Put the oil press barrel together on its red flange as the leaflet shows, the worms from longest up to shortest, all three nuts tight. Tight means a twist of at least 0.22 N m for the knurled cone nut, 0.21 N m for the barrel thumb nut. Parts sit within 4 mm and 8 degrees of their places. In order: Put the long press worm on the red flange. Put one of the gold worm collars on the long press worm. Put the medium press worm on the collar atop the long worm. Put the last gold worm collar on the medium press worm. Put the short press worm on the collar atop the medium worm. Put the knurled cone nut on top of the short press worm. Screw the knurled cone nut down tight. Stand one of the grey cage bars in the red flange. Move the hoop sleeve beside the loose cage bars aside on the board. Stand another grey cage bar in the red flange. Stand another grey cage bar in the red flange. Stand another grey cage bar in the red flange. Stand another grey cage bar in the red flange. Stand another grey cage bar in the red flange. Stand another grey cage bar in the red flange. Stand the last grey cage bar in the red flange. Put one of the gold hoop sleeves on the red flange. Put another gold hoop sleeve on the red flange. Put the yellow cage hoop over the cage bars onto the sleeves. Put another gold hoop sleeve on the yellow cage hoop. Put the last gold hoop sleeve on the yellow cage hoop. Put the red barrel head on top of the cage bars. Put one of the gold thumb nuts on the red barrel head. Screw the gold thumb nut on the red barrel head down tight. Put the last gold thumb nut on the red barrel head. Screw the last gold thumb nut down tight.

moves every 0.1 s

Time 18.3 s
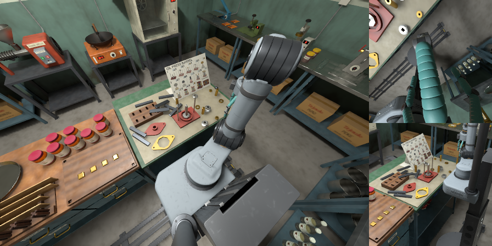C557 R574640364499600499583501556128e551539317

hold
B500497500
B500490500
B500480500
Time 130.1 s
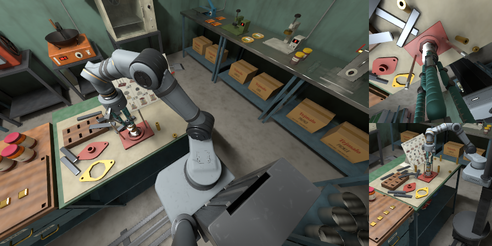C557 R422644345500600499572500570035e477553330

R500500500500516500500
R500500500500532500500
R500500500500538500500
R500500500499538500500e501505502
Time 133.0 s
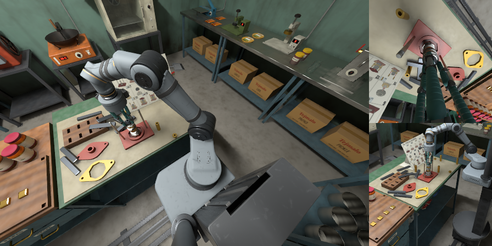C557 R422644345501600500542499409035e477555331

hold
R500500500500504500514
R500500500500503500513
hold
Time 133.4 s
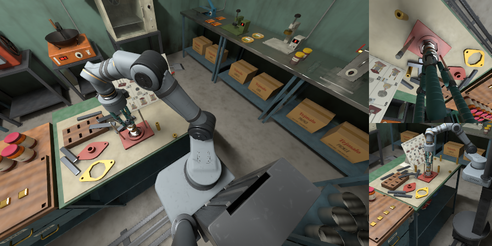C557 R422644345501600499539499408044e477555331

hold
hold
R500499500
R500498500
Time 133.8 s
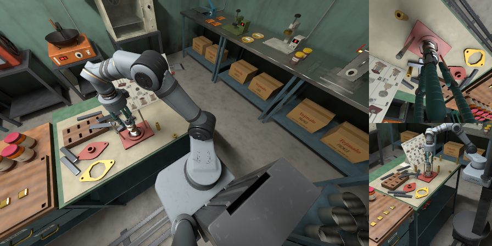C557 R422643346501600500538499408048e477555331

R500493500
R500486500
R501477499
R501470499
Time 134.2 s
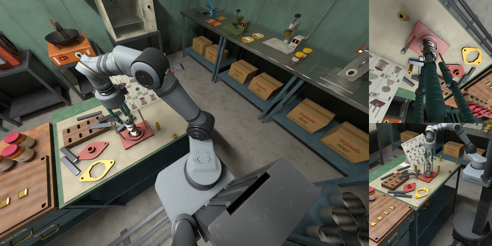C557 R422636345500600500538499408048e478553330

R500462500
R500458500
R500461500
R500467500
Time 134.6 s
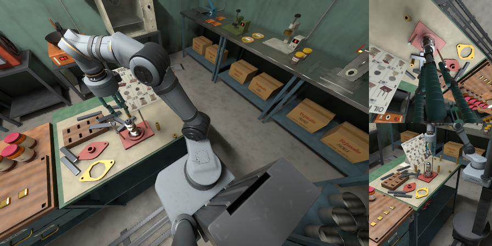C557 R422619346500600499538500408048e479549329

R500475500
R500484499
R500493500
hold
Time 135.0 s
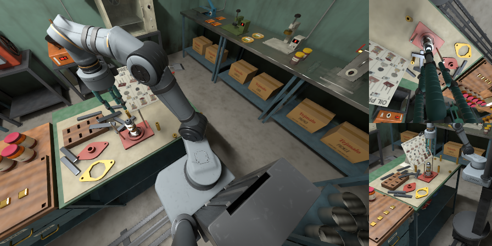C557 R422613345500600499538499408048e478548328

hold
R500500500
B500501500
B500507500
B500518500
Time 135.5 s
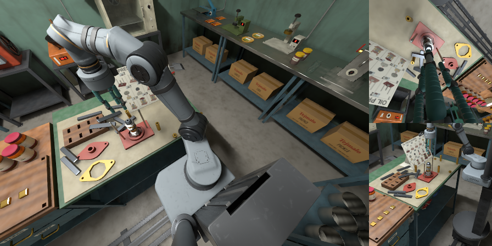C557 R422613345500600499538499408048e477548328

B500531500
B500543500
B500553500
B501559500
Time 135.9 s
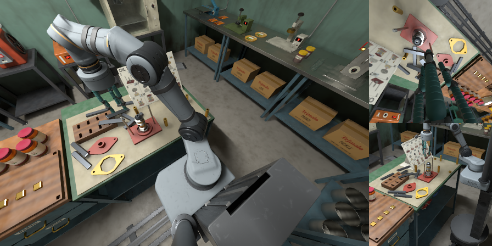C557 R422613345500600499538499408048e477548328

B501563500
B500563500
B500561500
B501556501
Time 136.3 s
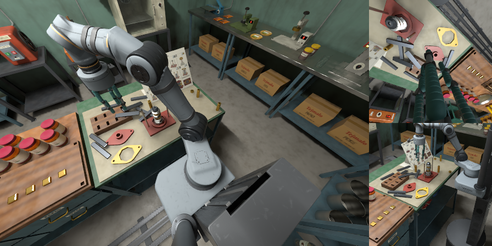C557 R422613345501600500538499408048e478548328

R501500501 B501548501
B500538500
B500526500
B500513500
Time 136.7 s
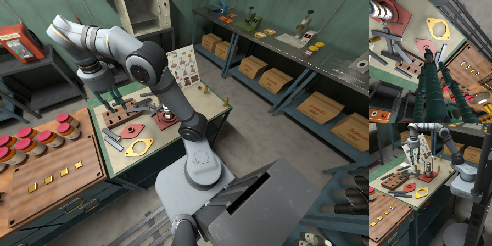C557 R422613346501600500538499408048e478548329

hold
hold
hold
hold
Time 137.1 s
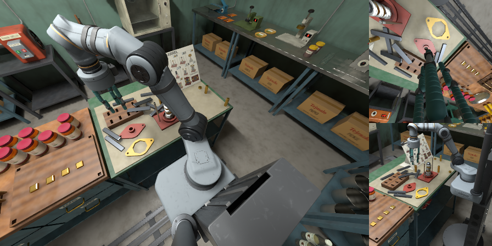C557 R422613345500600499538499408048e477548328

hold
hold
hold
R502505505500499500500
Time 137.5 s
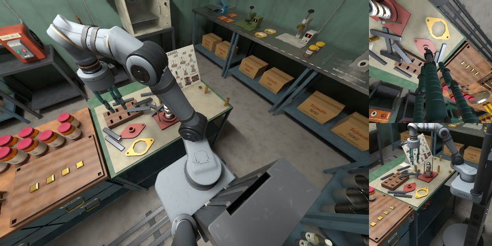C557 R422613345501600500538499408048e477548328

R505512512500498500500
R509520520500497500500
R511525527500495500500
R514530532500494500500
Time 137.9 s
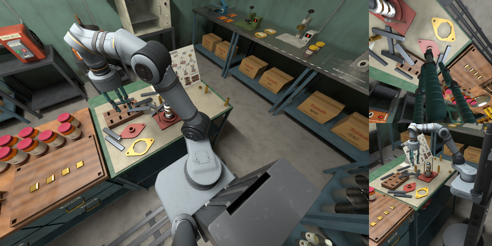C557 R425621353501600500543499410048e480549332

R515534535500494500500
R516537537500493500500
R516537538501493501500
R516536538501493501500
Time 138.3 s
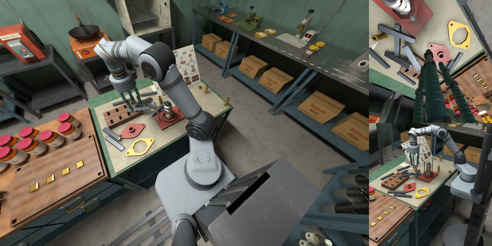C557 R431634367502600499551499414048e482554340

R516536538501493500500
R516536538501493500500
R515535537501493500500
R513531532501494501500
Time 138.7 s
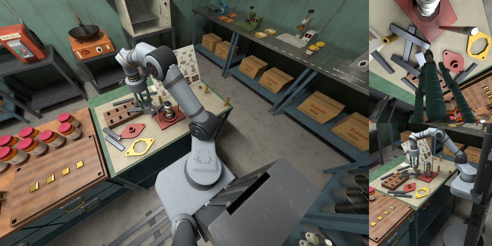C557 R439652385502600500560499420048e482561351

R511526526501495501500
R507518518
R504512511
R502507505
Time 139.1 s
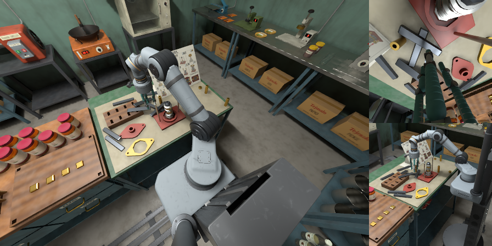C557 R442661394501600500564499423048e482566356

hold
hold
hold
hold
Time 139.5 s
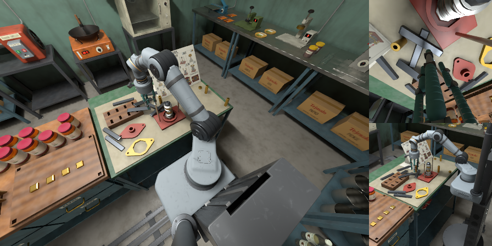C557 R442662394501600501564500423048e483566357

R493504500
R486508500
R485512500499500501500e491513504
R489514500
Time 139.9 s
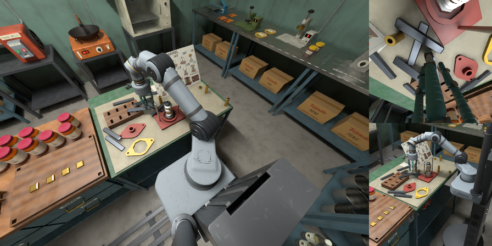C557 R438666394500600500564499423048e480570358

R496514500
R498512500
R499509500
R500506500
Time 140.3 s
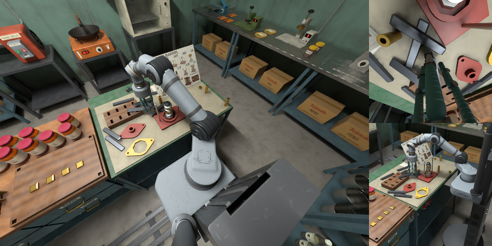C557 R437670394500600500564500423048e478573359

hold
R500501500
R500500500
R500500500500500500481
hold
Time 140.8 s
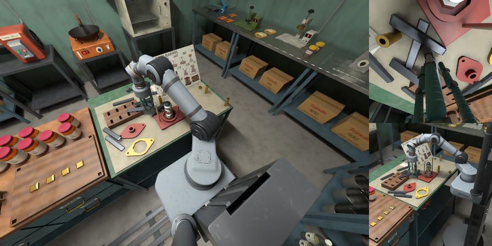C557 R437671394500600500564500423047e478573359

hold
hold
hold
hold
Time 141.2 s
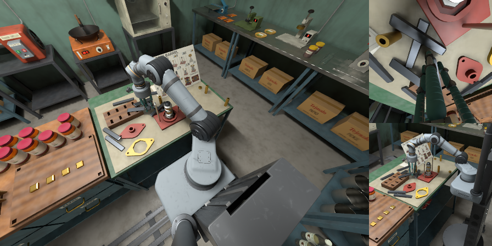C557 R437671394500600500564500423039e478573359

hold
hold
R500493499
R499485499
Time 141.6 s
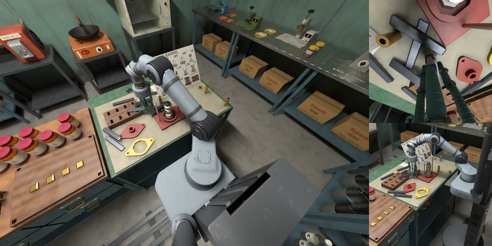C557 R437670394500600500564500423038e478573358

R495476499501500501500
R491470498
R486467497500500501500
R482468497500500501504
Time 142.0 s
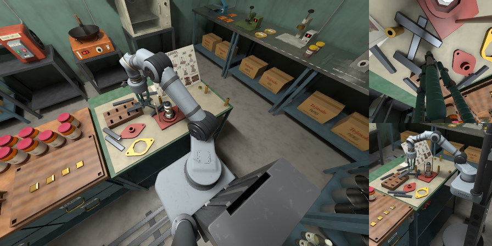C557 R434660393499600500564501423038e477568356

R478470496
R476472496500500501505
R473476496
R471480496500500501500
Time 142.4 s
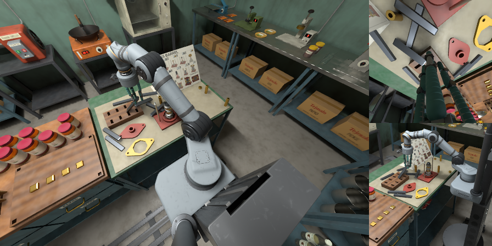C557 R423646391499600499564501423039e469567354

R469484495
R470487495501500502500
R476492496
R484495499
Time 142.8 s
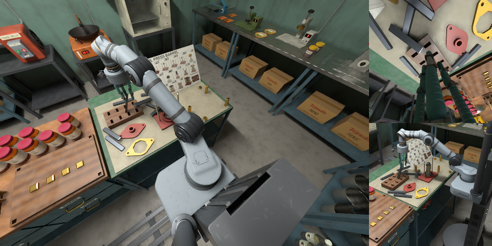C557 R411641389497600500564502423039e460570353

R492497500
R496498500
hold
hold
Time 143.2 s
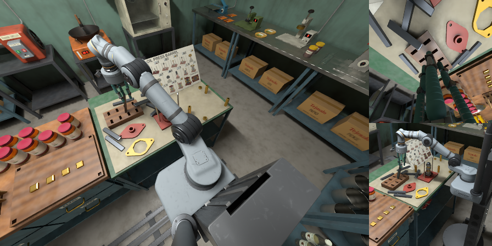C557 R408640389497600500564502423039e457572352

hold
R501500500500500500515
R500500500500500500508
R500500500
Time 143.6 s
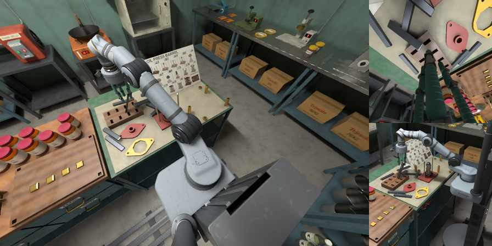C557 R408640389497600500564502423047e457572353

hold
hold
hold
R493499499499500502496
R486496497499501504491
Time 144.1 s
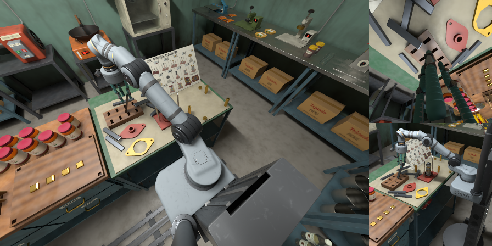C557 R407640389496600499564502423044e457572353

R483493496499501505500
R483491496499500505495
R487489498499500505500
R491488499499500504490
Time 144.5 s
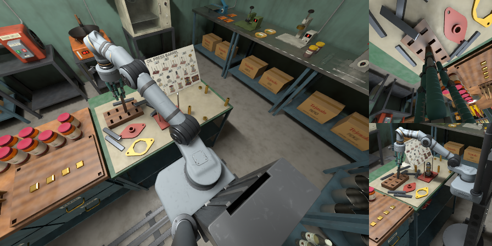C557 R401636387489599498563506423033e455573352

R497491500500500503500
R501496501
hold
hold
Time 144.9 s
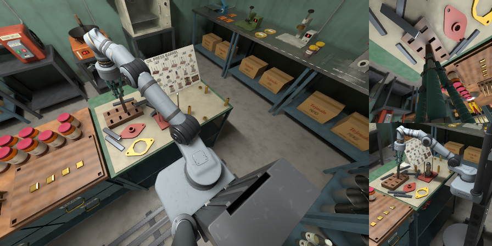C557 R400634387486599498563507423025e456572352

hold
R500500499500500500485
hold
hold
hold
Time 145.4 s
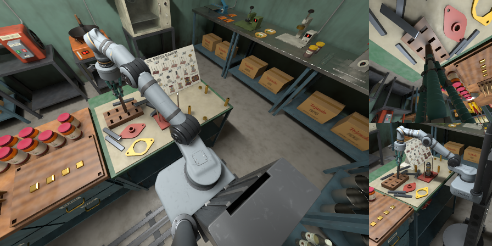C557 R400634387486599498563507423021e456571352

hold
hold
hold
hold
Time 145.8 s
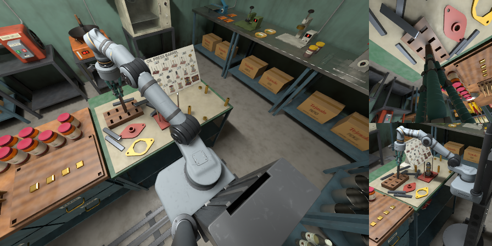C557 R400634387486599498563507423020e456571352

hold
hold
R500493501
R500487501
R500484501500500500500
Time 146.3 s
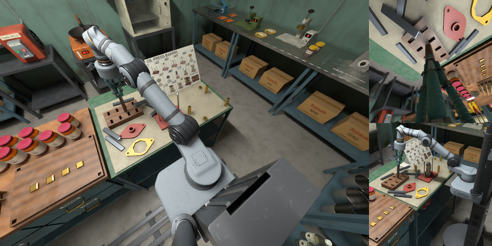C557 R401631387486599498563507423020e455572352

R501484499
R501490500
R500496500
hold
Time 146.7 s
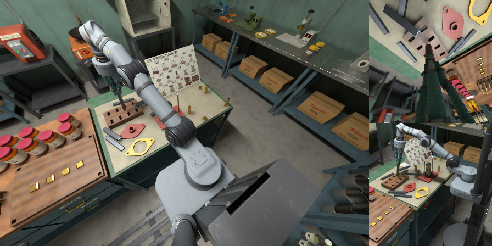C557 R401627388486599498563507423020e453572352

hold
R509498499500498500500
R519498498501496499500
R533497499501494498500e533478499
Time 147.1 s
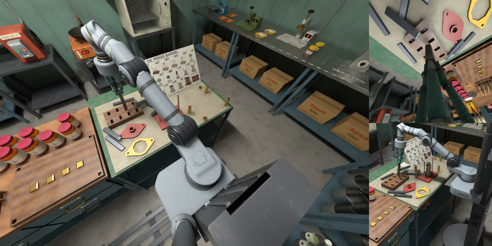C557 R404628387487599498565507425020e458568351

R542497497500491498500
R549498497500489498500
R553498496500489497500
R554498495500489496500
